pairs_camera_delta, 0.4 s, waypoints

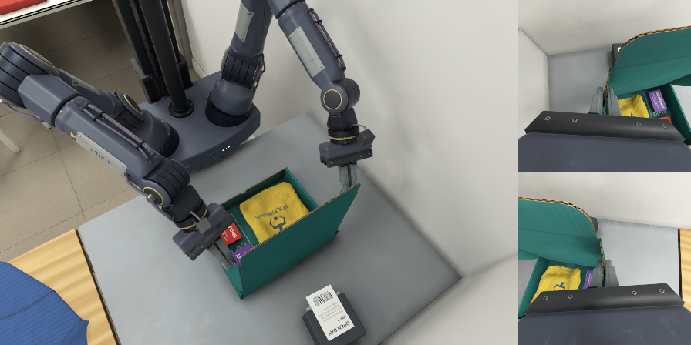R -68 190 701, 47 77 44, -69 63 -37, 4. L 218 37 792, 18 92 34, -96 24 -15, 7. Base. Camera 985, 0 -51 -86

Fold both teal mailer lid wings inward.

R: position x=-1 y=+1 z=-1 rotation rx=-0.5 ry=+0.1 rz=+0.2 grip=+3 | L: position x=+0 y=+0 z=+0 rotation rx=+0.0 ry=+0.0 rz=-0.2 grip=+1 | base forward=+0 left=+0 turn_left=+0.0
